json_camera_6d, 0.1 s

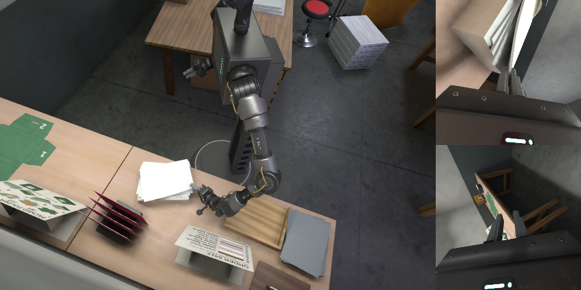R -202 -452 1633, -89 34 29, 42 40 81, 22. L -134 221 1356, -71 -40 58, -18 -69 -70, 4. Base. Camera 1386, 8 -52 -85
{"right": {"position": [-0.202, -0.452, 1.633], "rotation": [-0.162, -0.851, 0.500, 0.421, 0.399, 0.815], "gripper": 0.022}, "left": {"position": [-0.134, 0.221, 1.356], "rotation": [-0.676, 0.602, -0.425, -0.180, -0.694, -0.697], "gripper": 0.004}, "base": [0.000, 0.000, 0.000]}

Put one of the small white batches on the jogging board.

{"right": {"position": [-0.202, -0.452, 1.633], "rotation": [-0.162, -0.851, 0.500, 0.421, 0.399, 0.815], "gripper": 0.022}, "left": {"position": [-0.135, 0.214, 1.346], "rotation": [-0.678, 0.618, -0.398, -0.239, -0.697, -0.676], "gripper": 0.000}, "base": [0.000, 0.000, 0.000]}
